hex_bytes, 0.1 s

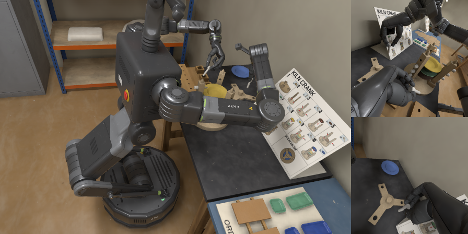R 460 699 962, 0 100 0, 66 0 75, 8, tips 14 34 124, 24 57 126, 6 57 126, -11 43 56, -22 42 51. L 257 707 1043, -53 58 -61, -81 -15 57, 8, tips 15 -36 124, 24 -59 125, 6 -59 125, -10 -41 57, -22 -41 52. Base. Camera 1669, 8 73 68, 99 -11 0

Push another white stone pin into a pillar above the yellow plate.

7FC7FD7FF800800800FFF80080080080080080080080080080080080080080080087E7417BA844A006C7FFF800800800800800800800800800800800800800800800800800800
